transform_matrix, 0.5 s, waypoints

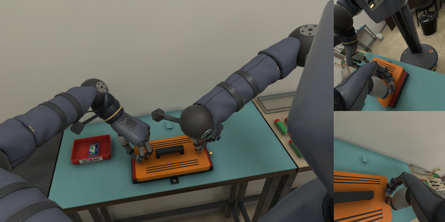R 446 -42 50, 0 2 -100, 72 -70 -1, 9, tips 14 34 124, 24 57 125, 6 59 125, -10 42 56, -22 42 51. L 487 141 51, 1 -1 -100, 72 69 0, 8, tips 16 -35 124, 24 -57 125, 5 -60 126, -10 -43 56, -22 -41 51. Base. Camera 19 194 608, 72 -24 -65, -36 -93 -6
right matrix: 0.698 0.716 0.000 0.446 0.716 -0.698 0.017 -0.042 0.012 -0.012 -1.000 0.050; gripper: 0.009; thumb: 0.014 0.034 0.124; index: 0.024 0.057 0.125; middle: 0.006 0.059 0.125; ring: -0.010 0.042 0.056; little: -0.022 0.042 0.051
left matrix: -0.694 0.720 0.005 0.487 0.720 0.694 -0.005 0.141 -0.007 0.000 -1.000 0.051; gripper: 0.008; thumb: 0.016 -0.035 0.124; index: 0.024 -0.057 0.125; middle: 0.005 -0.060 0.126; ring: -0.010 -0.043 0.056; little: -0.022 -0.041 0.051
base: 0.000 0.000 0.000

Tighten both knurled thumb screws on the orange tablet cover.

right matrix: 0.997 0.079 -0.001 0.448 0.079 -0.997 0.007 -0.043 -0.001 -0.007 -1.000 0.050; gripper: 0.000; thumb: 0.019 0.050 0.119; index: 0.023 0.051 0.123; middle: 0.006 0.054 0.122; ring: -0.010 0.041 0.057; little: -0.021 0.041 0.052
left matrix: -0.046 0.999 -0.004 0.488 0.999 0.046 -0.002 0.138 -0.002 -0.004 -1.000 0.052; gripper: 0.000; thumb: 0.011 -0.049 0.120; index: 0.023 -0.053 0.124; middle: 0.005 -0.050 0.121; little: -0.021 -0.041 0.051
